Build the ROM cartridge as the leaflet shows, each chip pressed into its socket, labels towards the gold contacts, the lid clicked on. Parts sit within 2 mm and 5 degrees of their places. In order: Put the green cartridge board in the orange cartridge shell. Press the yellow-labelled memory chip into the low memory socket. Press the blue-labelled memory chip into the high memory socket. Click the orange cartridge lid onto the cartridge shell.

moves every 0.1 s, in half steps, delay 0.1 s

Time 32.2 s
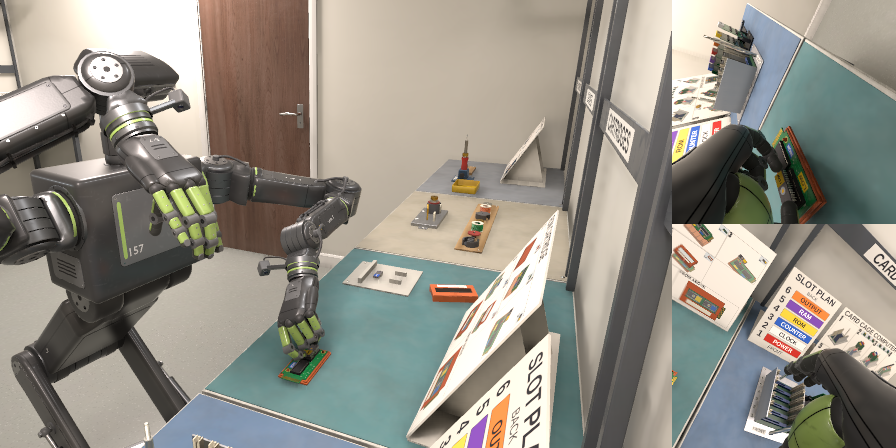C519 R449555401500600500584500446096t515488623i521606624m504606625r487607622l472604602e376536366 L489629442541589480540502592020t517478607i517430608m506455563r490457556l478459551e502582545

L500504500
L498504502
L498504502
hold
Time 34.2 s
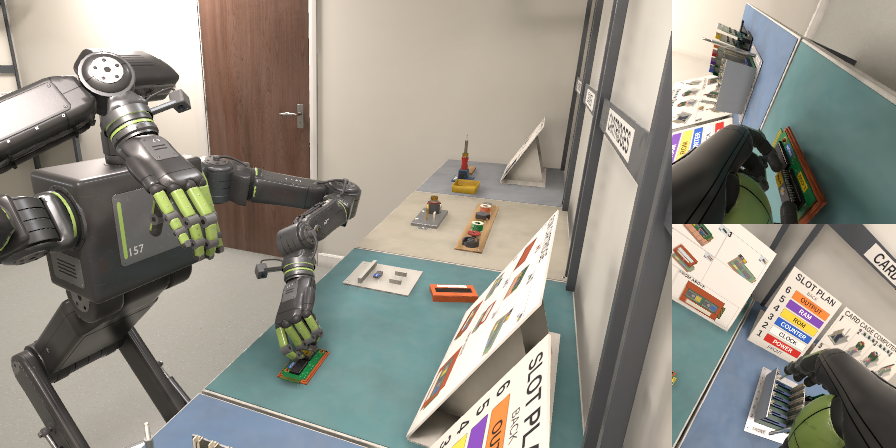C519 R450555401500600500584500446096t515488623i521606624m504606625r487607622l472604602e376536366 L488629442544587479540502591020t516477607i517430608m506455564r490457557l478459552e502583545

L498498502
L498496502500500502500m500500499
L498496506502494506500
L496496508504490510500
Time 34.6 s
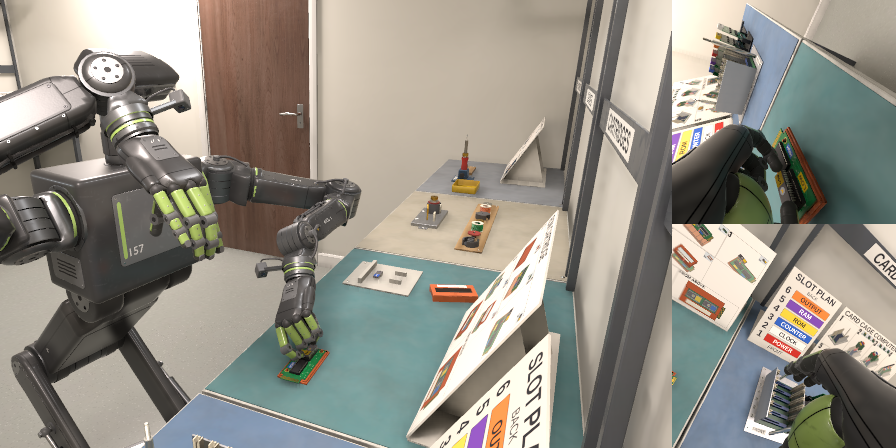C519 R450555401500600500584500446096t515488623i521606624m504606625r487607622l472604602e376536366 L488629442543588479540502592020t516477607i517430608m506455563r489457556l478458551e502583545

L496498508502492508500t500495498i501507498
Lt500497499i501505499
L500500500t500498499i501504499m500500502r500500501l501501501
L500502498m500501503r500501502l501501502
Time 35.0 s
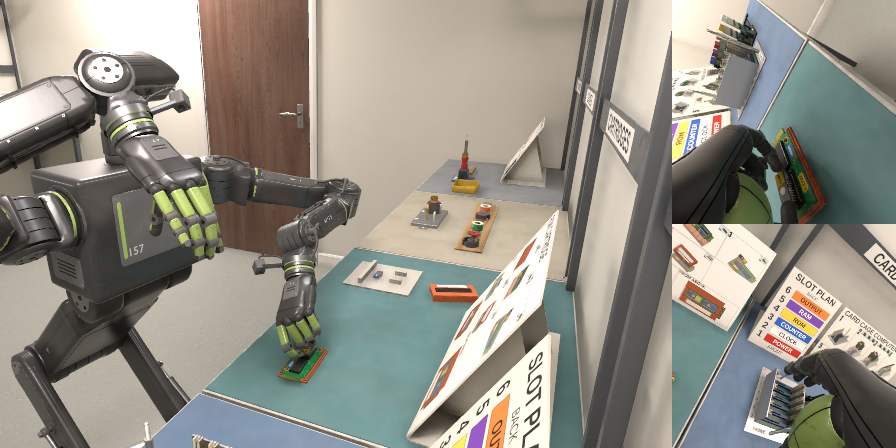C519 R449555401500600500584500446096t515488623i521606624m504606625r487607622l472604602e376536366 L487629444540590482535502593020t516477607i517430608m506455563r489457556l478458551e502583546

L500504498
L500504500i500505498r500501502
Lt500497499
L498502502t500496499i500506498m500500499r500500499
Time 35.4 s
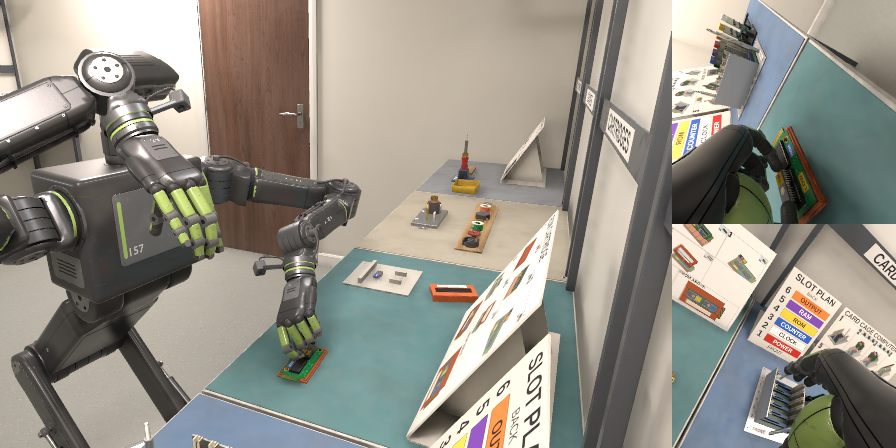C519 R450555401500600500584500446096t515488623i521606624m504606625r487607622l472604602e376536366 L488630443540590482535503593019t516477607i517430608m506456566r490458559l478459553e502583545

L498502502i501507498m500499498r500499498l500500499
Lt500495499l500499498
Lt501494498i502508497r500499498
L498498502i501508497m500500499
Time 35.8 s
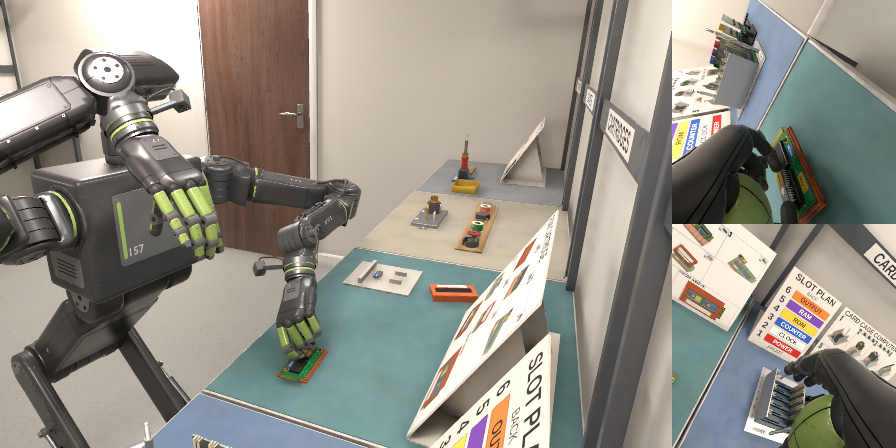C519 R449555401500600500584500446096t515488623i521606624m504606625r487607622l472604602e376536366 L488630443540590482535503593020t516477607i517430608m506455564r490458557l478458552e502583545

L498494504500500498500
L496496508496498486500
L492498512492496476500
L492500510492498482500
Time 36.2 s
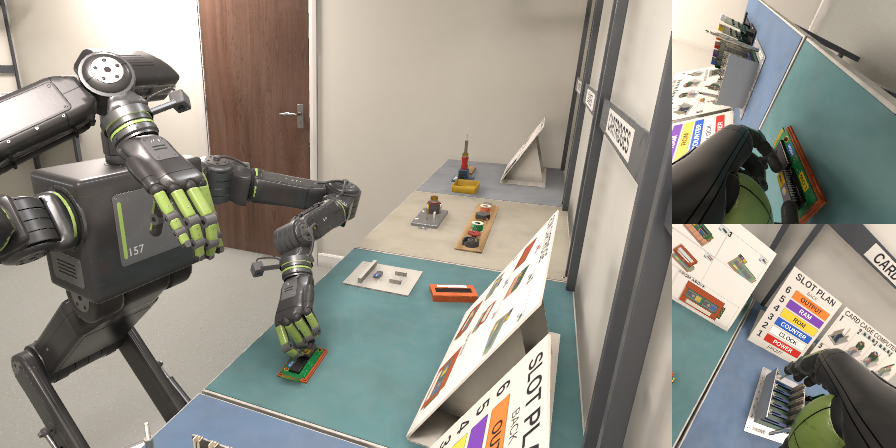C519 R450555401500600500584500446096t515488623i521606624m504606625r487607622l472604602e376536366 L487629444546587481535502594019t517477607i517431608m506455563r490457556l478458551e502584546

hold
L500502500500500498500
L502504498
Le502496498
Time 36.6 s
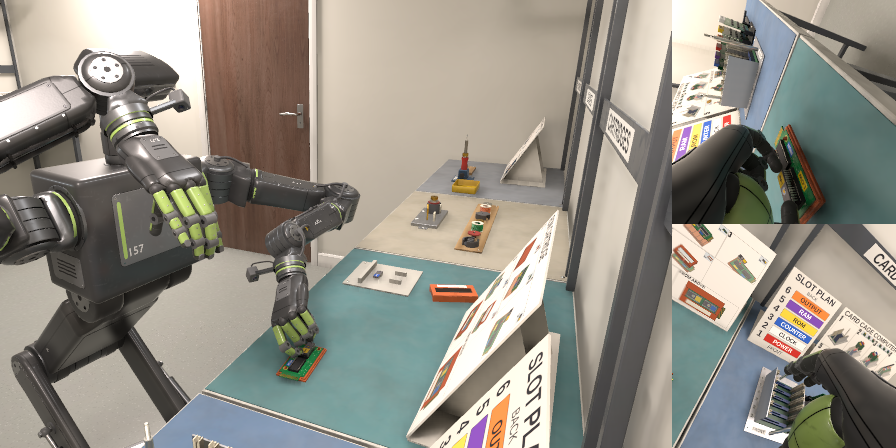C519 R449555401500600500584500446096t515488623i521606624m504606625r487607622l472604602e376536366 L487629444551583479534503594019t517477607i517431608m506455563r490457556l478458551e501586546

L500504502
L498504502
hold
hold
L498498502
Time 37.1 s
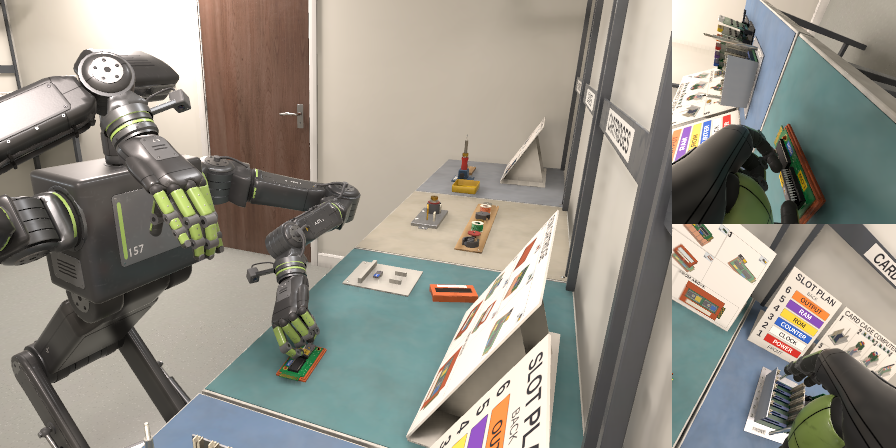C519 R450555401500600500584500446096t515488623i521606624m504606625r487607622l472604602e376536367 L487629444551583479534503594019t517477607i517431608m506455563r490457556l478458551e502585546

L498494504500500496500
L494494508492500478500
L490498510486498462500
L490498508488498470500
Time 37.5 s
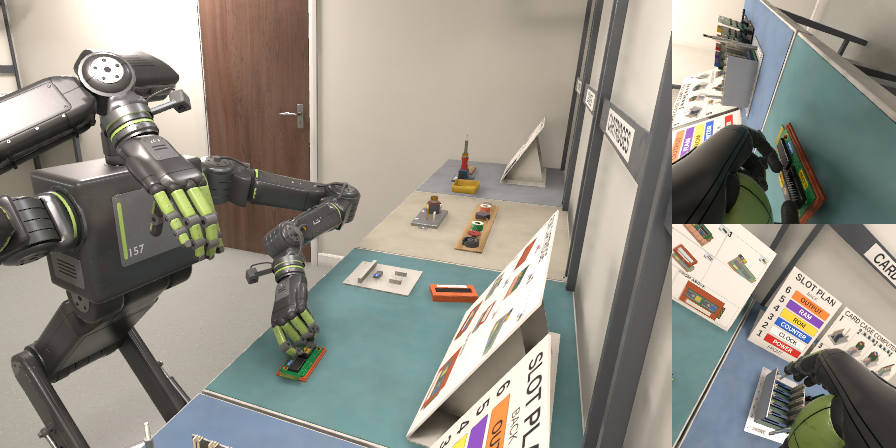C519 R450555400500600500584500446096t515488623i521606624m504606625r487607622l472604602e376536367 L487629445557579477535502594019t517477607i517431608m506455563r490457556l478458551e501587547

hold
L500500498
L502502498
L500502500
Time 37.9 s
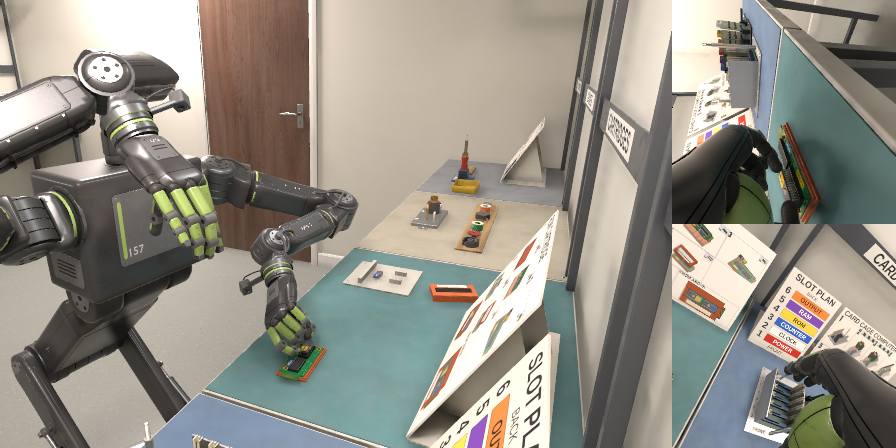C519 R449555401500600500584500446096t515488623i521606624m504606625r487607622l472604602e376536367 L487628445567570474534503594019t517477607i517431608m506455563r490457556l478458551e500591547

L498502502
L498502502
hold
hold
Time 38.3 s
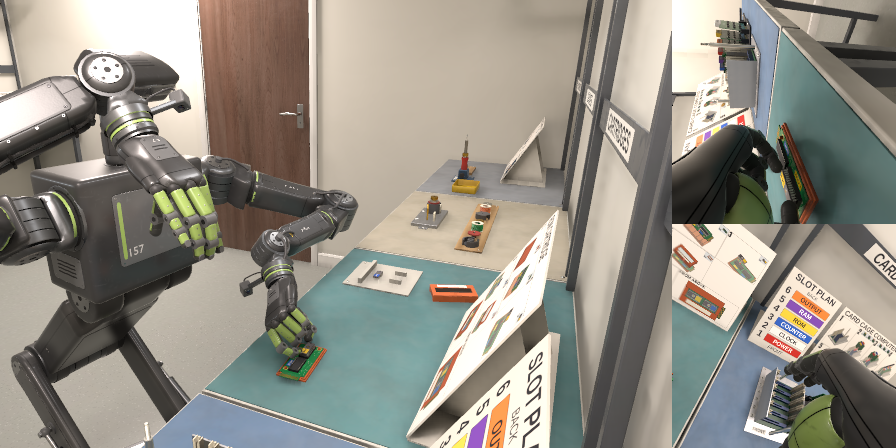C519 R449555401500600500584500446096t515488623i521606624m504606625r487607622l472604602e376536367 L487629445567570474534503594019t517477607i517431608m506455563r490457556l478458551e500591547

L500498502t500496499i501505499
L500496502t500499500i500502500
L500494500t500501500i500499500
L500494500500500502500t500504500i500497499
L500494500504500510500i500496499
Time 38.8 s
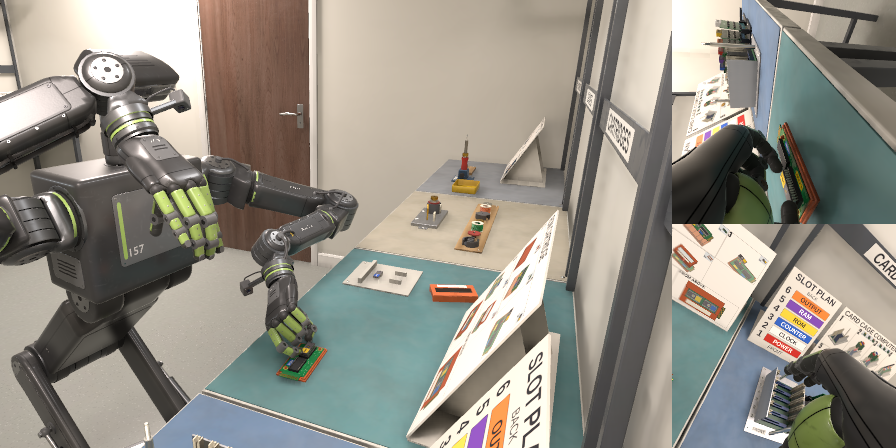C519 R450555401500600500584500446096t515488623i521606624m504606625r487607622l472604602e376536367 L487628445566570474534503594020t517478607i517431608m506455563r490457556l478458551e500591547

L502496502508502518500t500502500m500501504r500501502l501502502
L502494502510502526500m500502507r500502506l500501503
L502494500512500534500m500502508r500501505l501502505
L504494500514500536500i500499501m500500506r500501503l500500504
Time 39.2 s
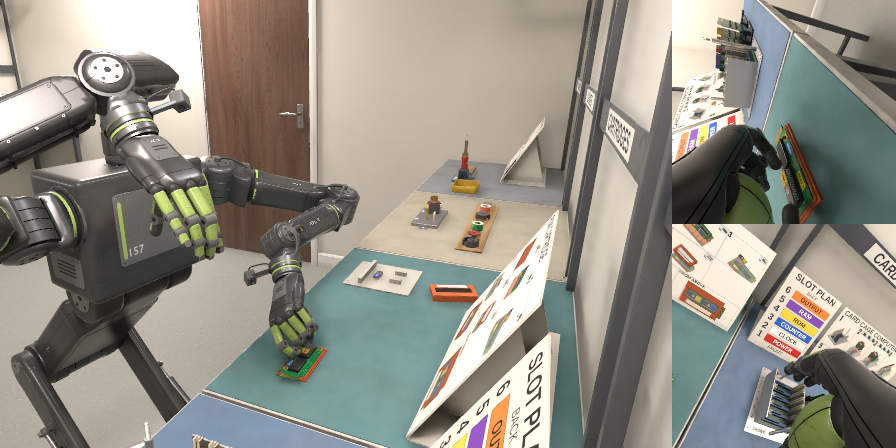C519 R450555401500600500584500446096t515488623i521606624m504606625r487607622l472604602e376536367 L487628445554581478534502594024t517481607i517427607m506457568r490459560l478459553e501587547

L504496500516500538500m500499504r500500502l500501502e508464494
L504496502516500538500m500499503r500500502l500500502
L504496500514500538500r500500502
L504496500514500538500r500500502
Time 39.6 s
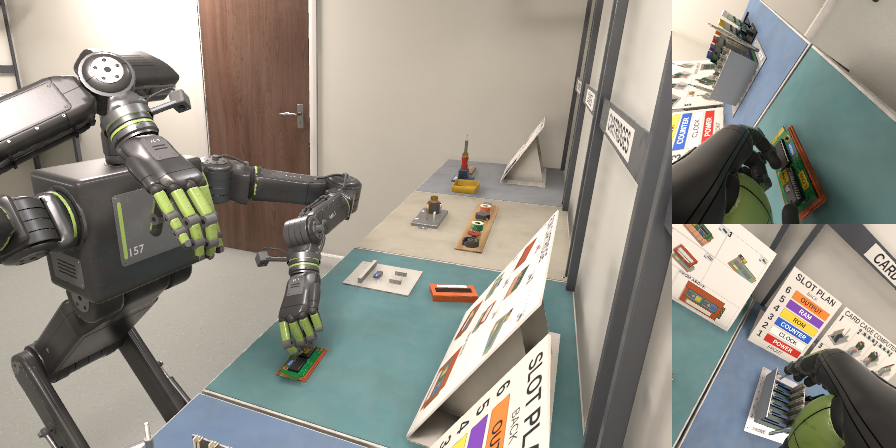C519 R450555401500600500584500446096t515488623i521606624m504606625r487607622l472604602e376536367 L487628446530595489534501594024t517480607i517426608m506456574r490459563l478460557e503580546

L502496500514502536500r500500502l500500501
L500496502512502532500
L500496500510500528500l501500501
L498498500506500518500r500501501
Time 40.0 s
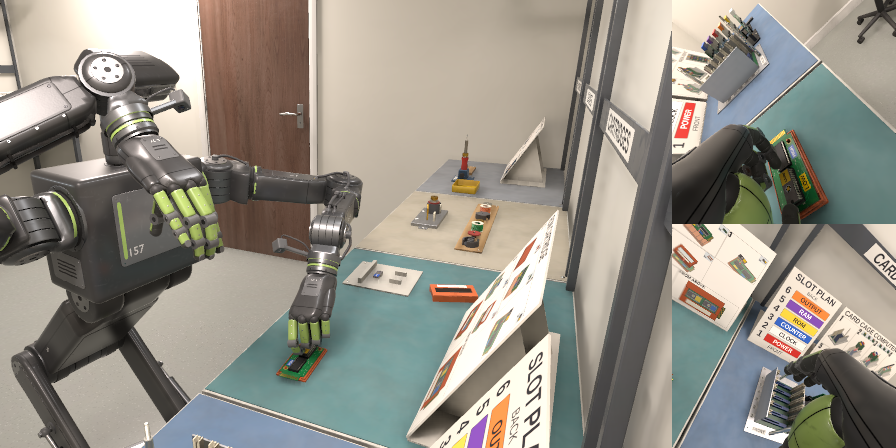C519 R450555401500600500584500446096t515488623i521606624m504606625r487607622l472604602e376536367 L487628446505600498534500594024t517480607i517426608m506456574r490459565l478460558e503579544

hold
Ll500501501
hold
L500498502
hold
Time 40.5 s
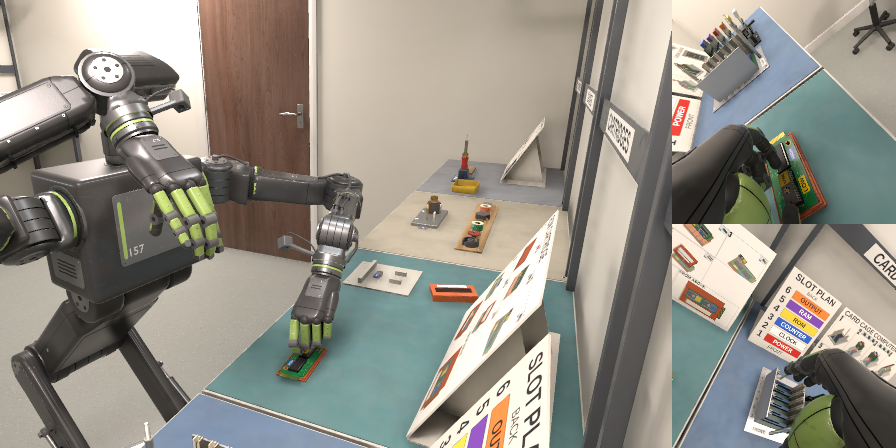C519 R449555401500600500584500446096t515488623i521606624m504606625r487607622l472604602e376536367 L487628446500600500534501594024t517480607i517426608m506456574r490460566l479461560e503579543

Lt501487500i501512500
L502498502502502500500
L502498502502504500500i501511500
Li500503499
Lt500502498i501505497m500500499r500500499l500500499
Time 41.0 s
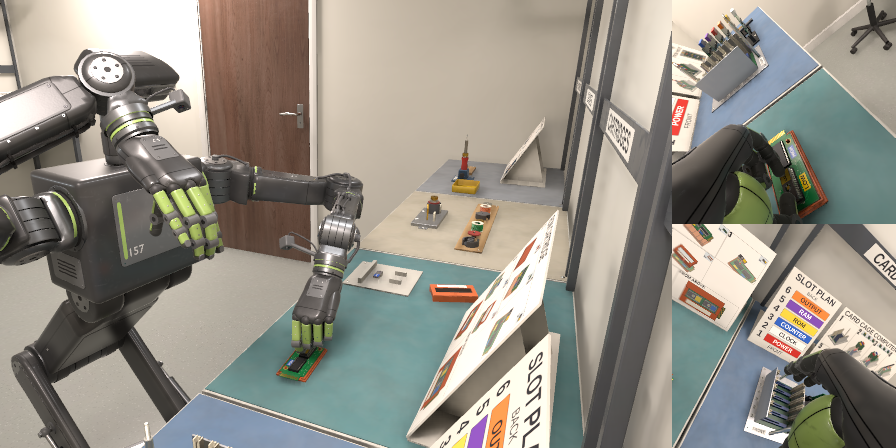C519 R450555401500600500584500446096t515488623i521606624m504606625r487607622l472604602e376536367 L488628446499600500536500593007t518469607i518437608m506456574r490460566l479461560e503579542

Lt499505500i500501500m500500501r500499500l501500500
Lt500501500m500500501
Lt500498500m500500501r500500501
L498500502t500496500i500501500
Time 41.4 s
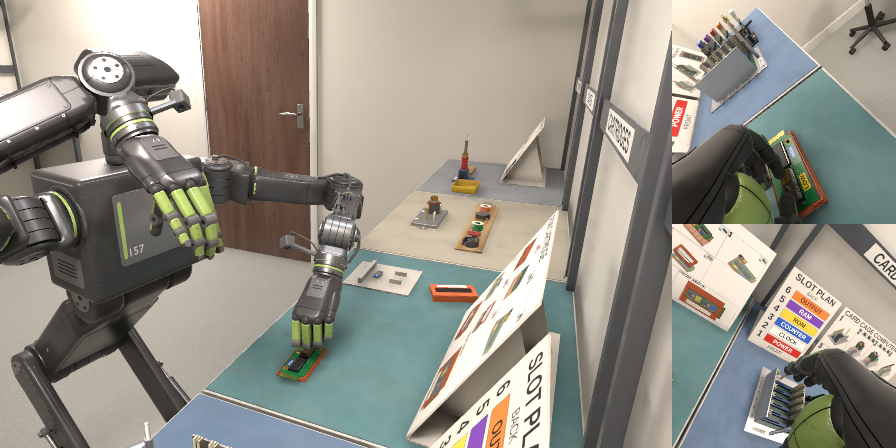C519 R450555401500600500584500446096t515488623i521606624m504606625r487607622l472604602e376536367 L488628446500600500536500593008t517471606i518439608m506457574r490459566l479461559e503579542

L498506502t501492496i502509495m500500498r500500498l500500499
L500510502t500499500i500500499m500500499r500500499l499500500
L500512502t500500501
L498512500m500500501r500500501l500500501
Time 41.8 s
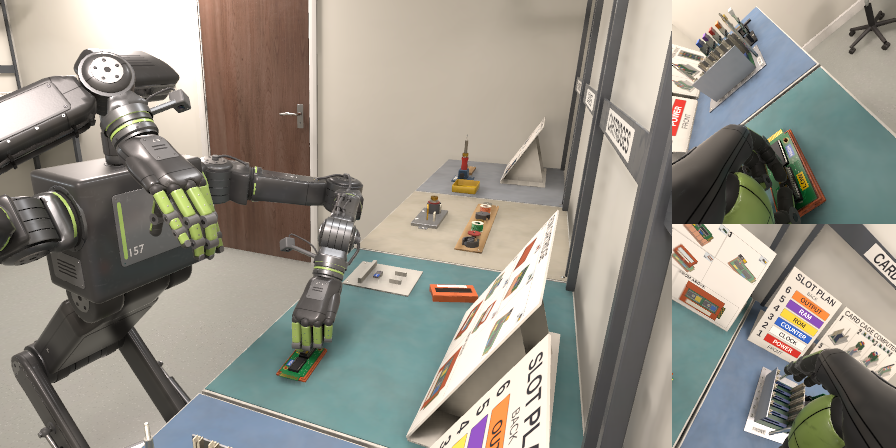C519 R450555401500600500584500446096t515488623i521606624m504606625r487607622l472604602e376536367 L488630446500600500536500593000t518464604i519444605m506457573r490460565l479461559e503580542

L498514502i499497502
L498520502t500502502i499496503
L498526502t500503502i499496504
L498528502i499495505
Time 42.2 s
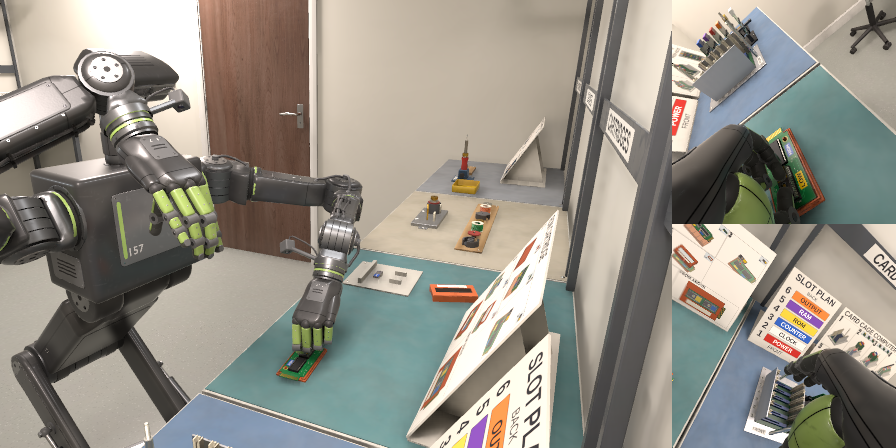C519 R449555401500600500584500446096t515488623i521606624m504606625r487607622l472604602e376536367 L488630446500600499536501593001t518465605i519442605m506457574r490460566l479461560e503580542

L498530502t499503503i498494505
L498532504t499503504
Li498492506
Lt500503505i498492507
Lt500504505i498491507
Lt499504505i497490507
L500500498502500500500t499508505i497486507
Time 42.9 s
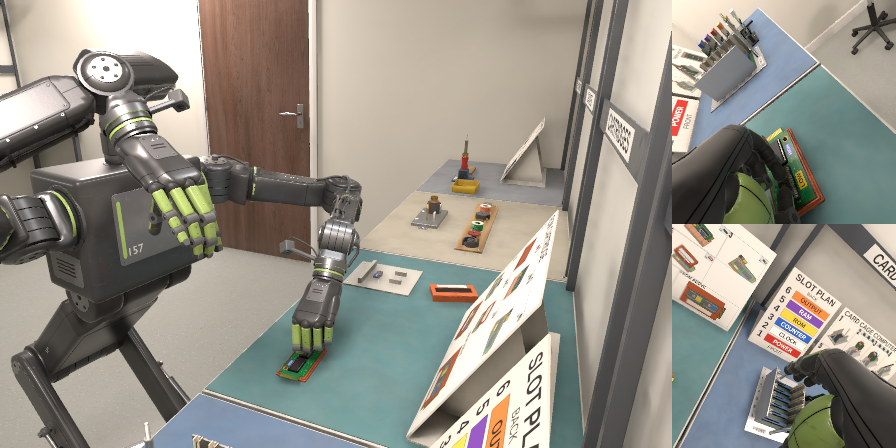C519 R449555401501600500584500446096t515488623i521606624m504606625r487607622l472604602e376536367 L487630446500600498536501593001t518465605i519443605m506457574r490460566l479461560e503581543

L500496500504500500500i497485507
L498496500t500508504i498487505
L496494504t501499499
L496484504t501497497i499496502
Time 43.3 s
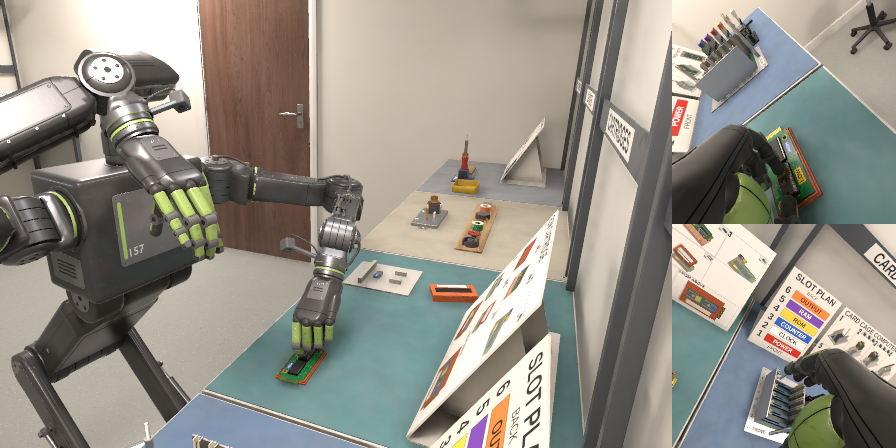C519 R450555400500600500584500446096t515488623i521606624m504606625r487607622l472604602e376536367 L488629445500600500536500593013t517473610i517432610m506457574r490460566l479461560e503580542

L498474502t500496497i499499500
L502470508t500498498i501506497
L508472524i502508496
L517476546i501507497
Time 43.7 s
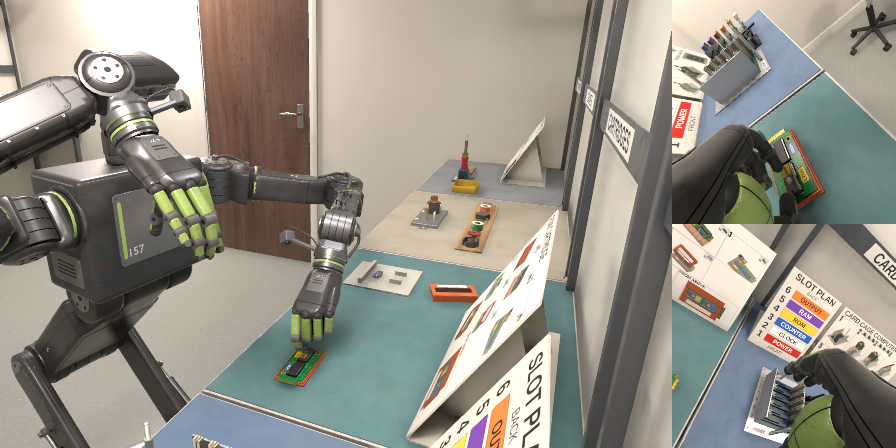C519 R450555401500600500584500446096t515488623i521606624m504606625r487607622l472604602e376536367 L488625446500600500536500593012t517470607i516429611m506457574r490460566l479461560e504578543

L527478566500502500500i501504498
L535480584
L539480594502502500500e473486584
L541482601e469480580
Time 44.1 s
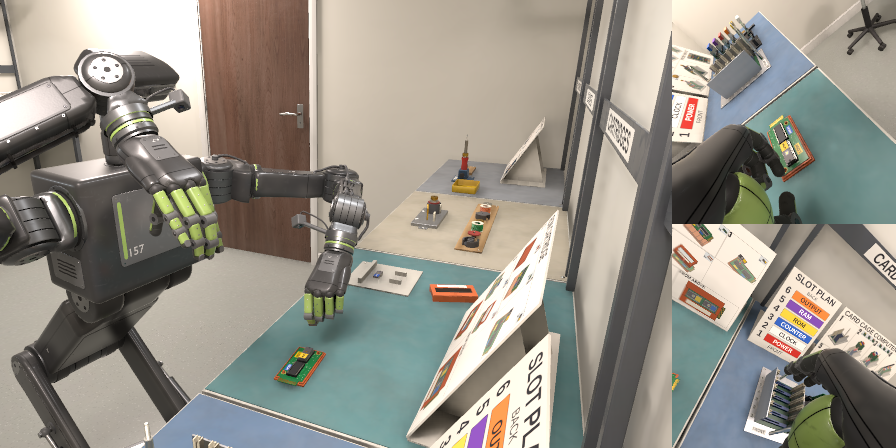C519 R450555401500600500584500446096t515488623i521606624m504606625r487607622l472604602e376536366 L495620462500600500536500593008t518469606i518436608m506457574r490460566l479461560e499575560

L543484601
L541490601502502500500
L543492601
L543496601502502500500
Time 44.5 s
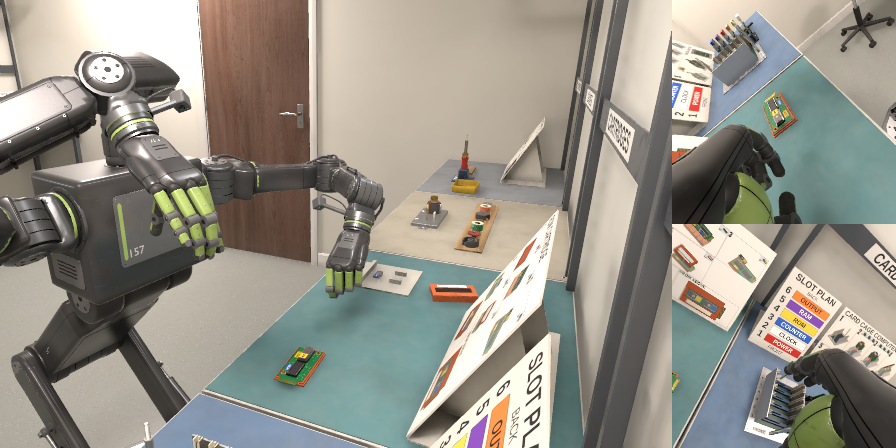C519 R450555401500600500584500446096t515488623i521606624m504606625r487607622l472604602e376537367 L503617481500600501537499593008t517469606i518436608m506457574r490460566l479461560e493573573

L543498601
L543502603502502500500
L541504603502502500500
L541508599502502500500
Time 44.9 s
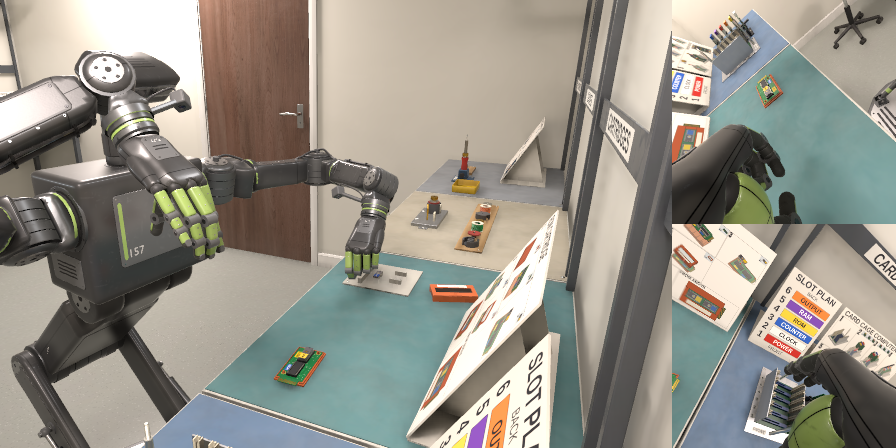C519 R450555401500600500584500446096t515488623i521606624m504606625r487607622l472604602e376537367 L514617506500600501538499592008t517469606i518437608m506457574r490460566l479461560e482572587

L541512597502502500500
L535514586
L529512570
L521508552
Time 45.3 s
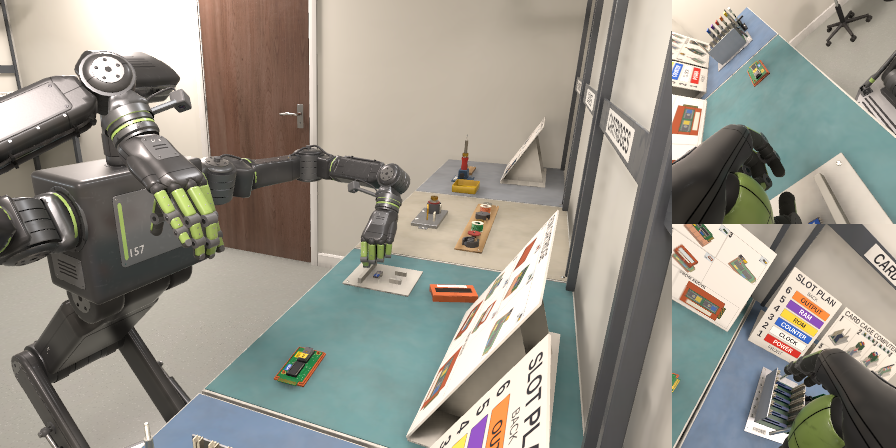C519 R450555401500600500584500446096t515488623i521606624m504606625r487607622l472604602e376537367 L522620524500600502539499592008t517469606i518437608m506457574r490460566l479461560e478571591

L514504536
L506502520500502500500
L502500508
hold
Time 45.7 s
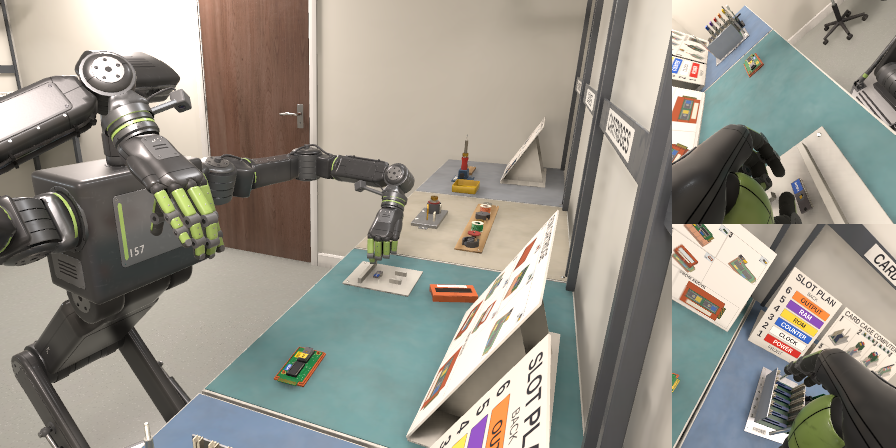C519 R450555401500600500584500446096t515488623i521606624m504606625r487607622l472604602e376537367 L526622532500600501540499592008t517469606i518437608m506457574r490460566l479461560e477570592

hold
L498508498t500507500i499493500
L498518496502498500500t499512501i498489500
L498526498
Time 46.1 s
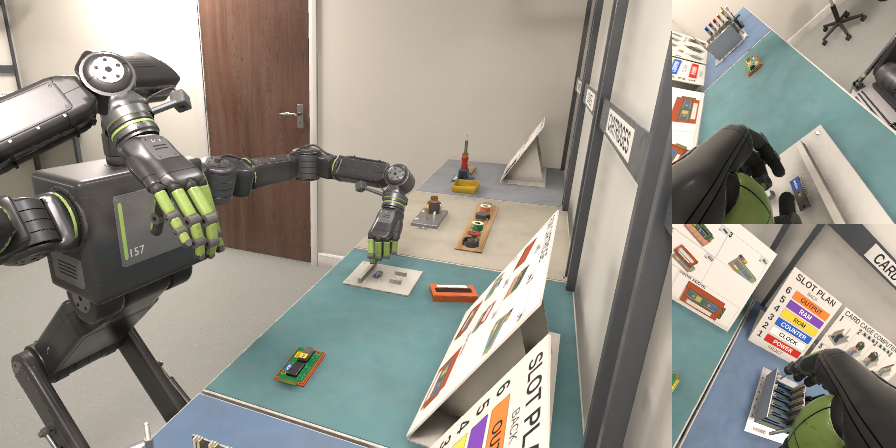C519 R450555401500600500584500446096t515488623i521606624m504606625r487607622l472604602e376537367 L526623533500600501540499592009t517471606i518435608m506457574r490460566l479461560e477571592

L498528498t499506500
L498526498
L498520498
L498514500
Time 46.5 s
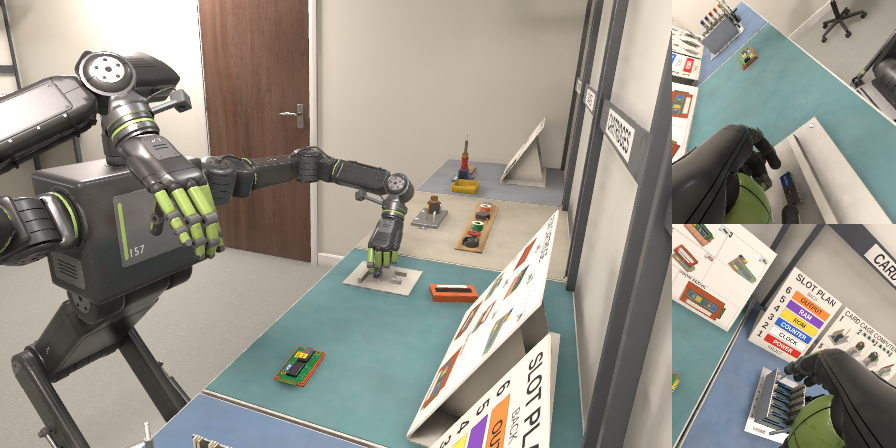C519 R450555401500600500584500446096t515488623i521606624m504606625r487607622l472604602e376537367 L526629532499600502539498592025t516481607i516426608m506457574r490460566l479461560e477572591

L498508500
L498502498500500500500
hold
hold
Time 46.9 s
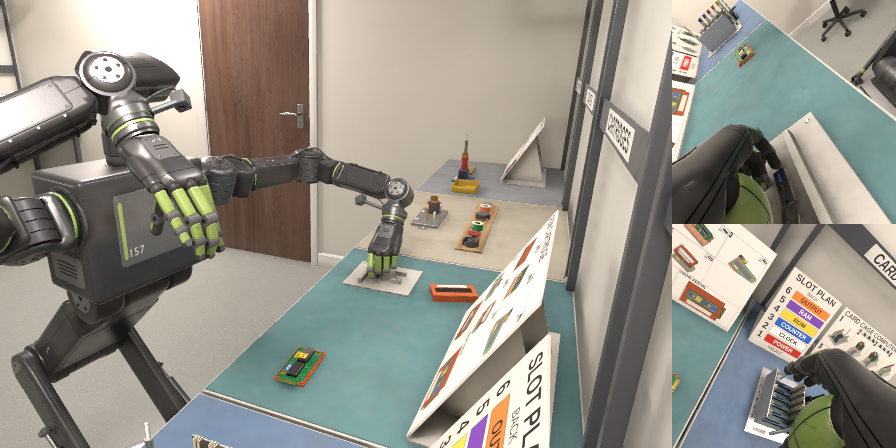C519 R450555401500600500584500446096t515488623i521606624m504606625r487607622l472604602e376537367 L526631532499600502539498592025t516481607i516426608m506457574r490460566l479461560e478572591

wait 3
L498496500
hold
L496496500
hold
hold
L500498500t501496500i501505500
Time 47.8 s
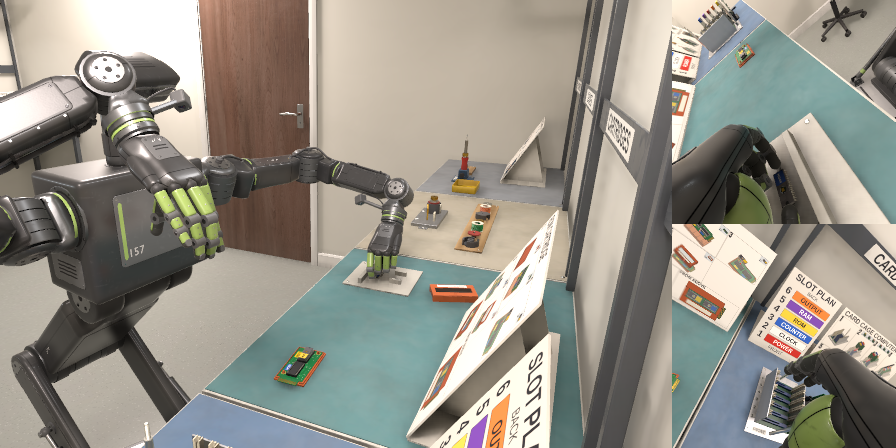C519 R450555401500600500584500446096t515488623i521606624m504606625r487607622l472604602e376537367 L526631533499600502539498592025t516481607i516426608m506457574r490460566l479461560e477572591

hold
Li501505500
Lt500498500i500505500
Lt499503499i500501499
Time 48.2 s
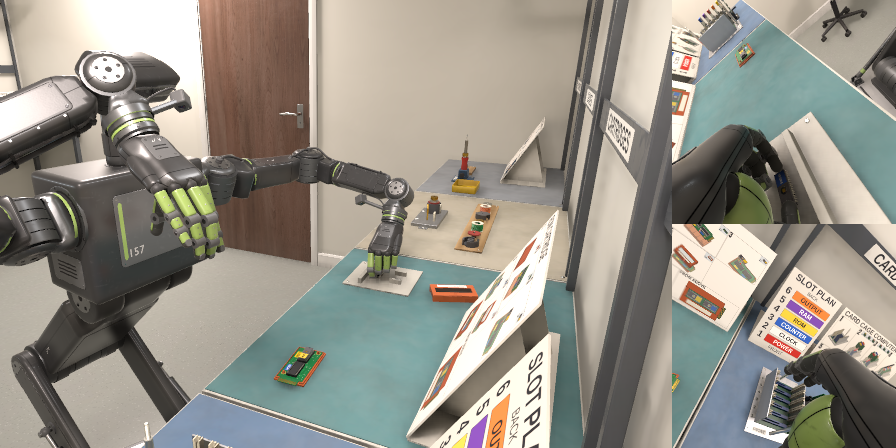C519 R450555401500600500584500446096t515488623i521606624m504606625r487607622l472604602e376537367 L526631533499600502539498592019t517478607i517430608m506457574r490460566l479461560e478572591

Lt499500499i500503498m500500499r500500499l500500499
Lt500496498i501505497m500500497r500500497l501500497
Lt500493499i501507498
Lm500500497r500500497l501499497
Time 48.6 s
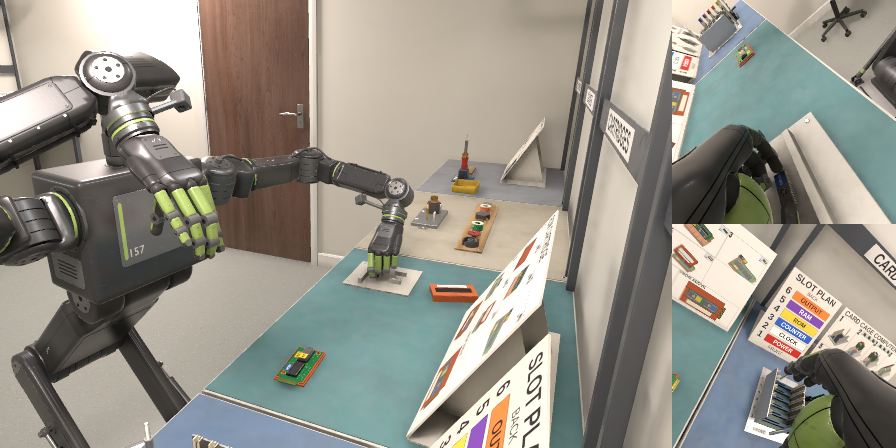C519 R450555401500600500584500446096t515488623i521606624m504606625r487607622l472604602e376537367 L526631533499600502539498592020t517478606i517431607m506457572r490460564l479461558e478572591

L498494498m500500497r500500497l501500497
L498488498m500500497
L498480498m500500497r500500497l500500498
L496474498
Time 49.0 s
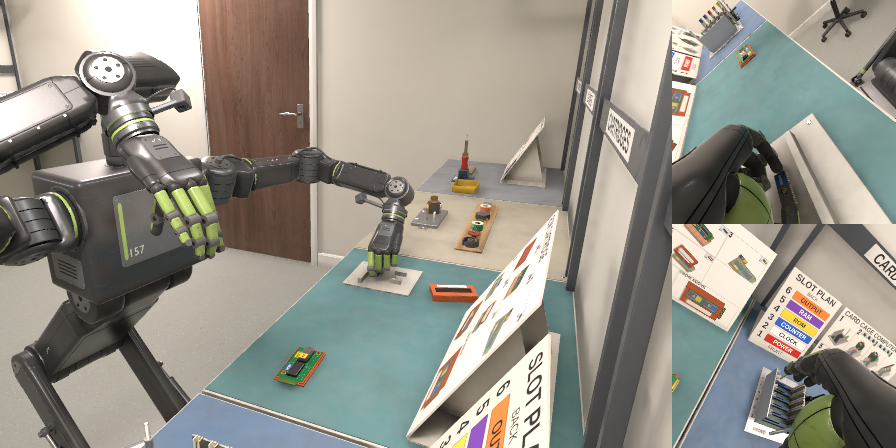C519 R450555401500600500584500446096t515488623i521606624m504606625r487607622l472604602e376537367 L526630532499600502539498592019t517478607i517431608m506456569r490460561l479461555e478572591

L494466492m500500497r500499497l500500498
L490462482e502490502
L481464458m500500497r500499498l500499498e506490496
L469470432498500500500
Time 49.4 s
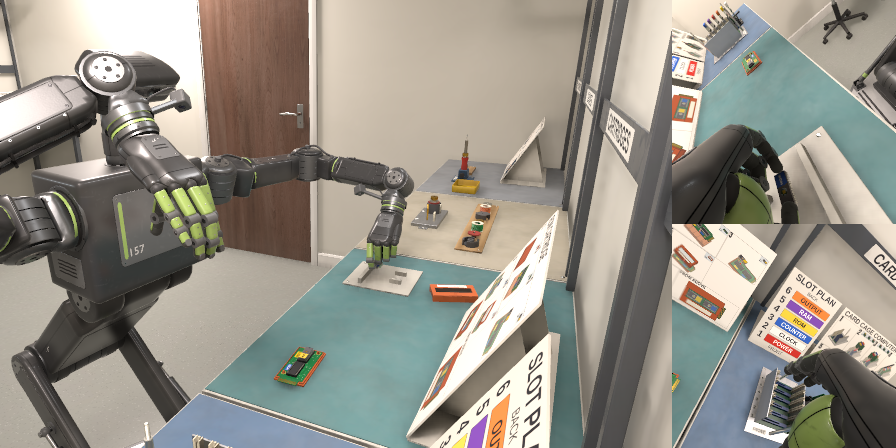C519 R450555401500600500584500446096t515488623i521606624m504606625r487607622l472604602e376536367 L525623530499600502539498592019t517478607i517431608m506456566r490459558l479461553e477571591

L461476416m500499498r499499498
L459478405
L457480401500498500500m500499499r499499499l500499499
L457484401
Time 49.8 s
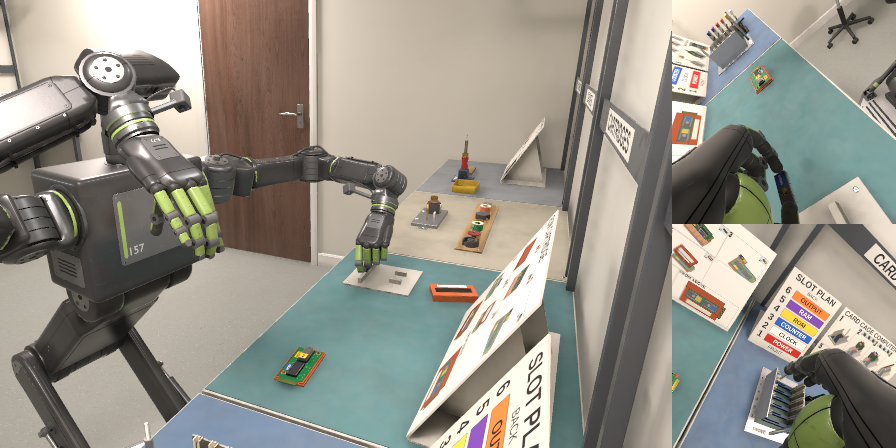C519 R450555401500600500584500446096t515488623i521606624m504606625r487607622l472604602e376536366 L517618511499600502539499592020t517478607i517431608m506456563r490458556l478460552e481571588

L455488401e536504460
L455490399e539504454
L457492401498498500500e539502450
L455496401e539506444
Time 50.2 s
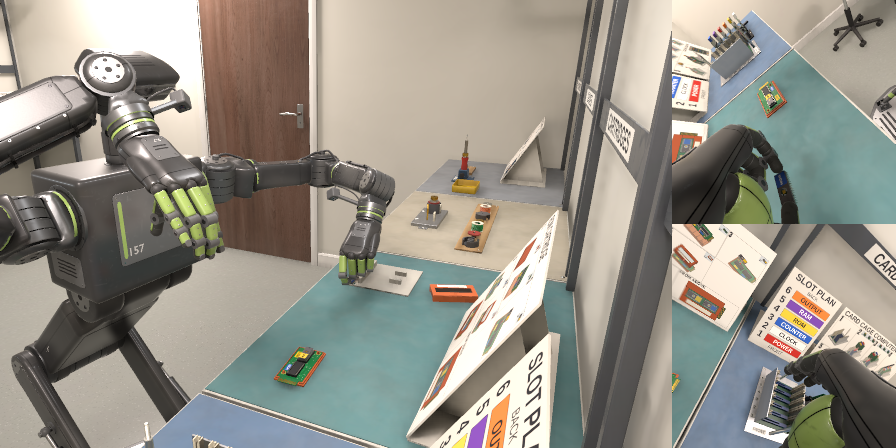C519 R450555401500600500584500446096t515488623i521606624m504606625r487607622l472604602e376536366 L507616490499600502539498592020t517478607i517431608m506455563r490458556l478459551e489572579

L455498401
L455500401498498498500
L455502401
L455506401
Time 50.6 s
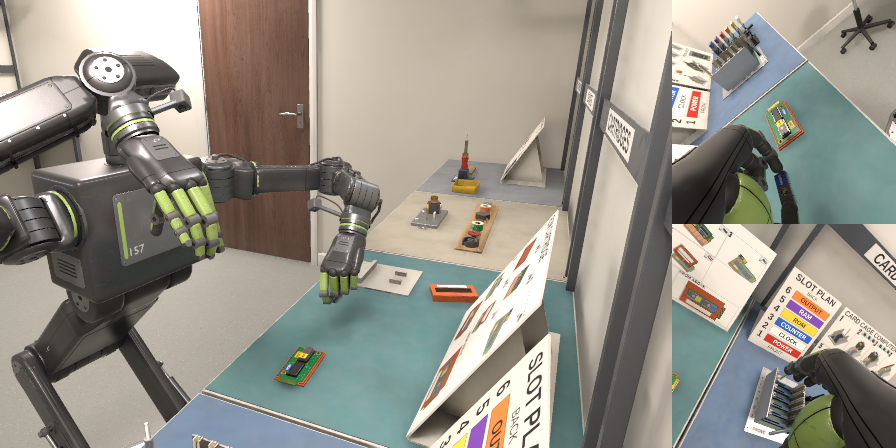C519 R450555401500600500584500446096t515488623i521606624m504606625r487607622l472604602e376536367 L498616468500600501537499593020t517478607i517431608m506455563r490458556l478459551e497574565

L457510401e529502410
L457512403
L457516407498498500500
L459520411
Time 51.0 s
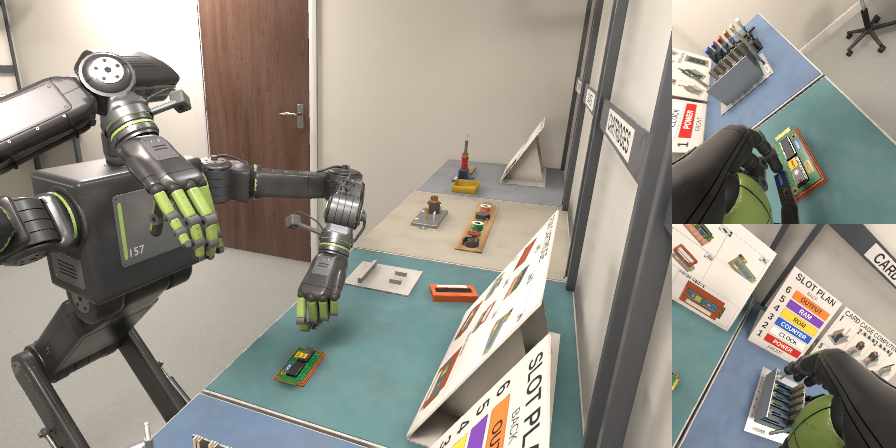C519 R450555401500600500584500446096t515488623i521606624m504606625r487607622l472604602e376537367 L489619447500600501537499593020t517478607i517431608m506455563r490458556l478459551e504575545

L467522426
L475522444498500498500
L484524470
L494522492
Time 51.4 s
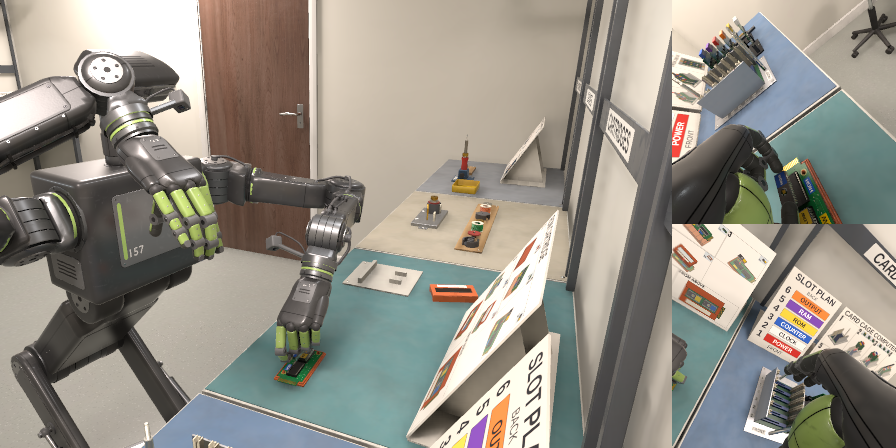C519 R449555400500600500584500446096t515488623i521606624m504606625r487607622l472604602e376536367 L482625432500600501537499593020t517478607i517431608m506455563r490458556l478459551e504579527

L500512502
hold
L500498502
hold
hold
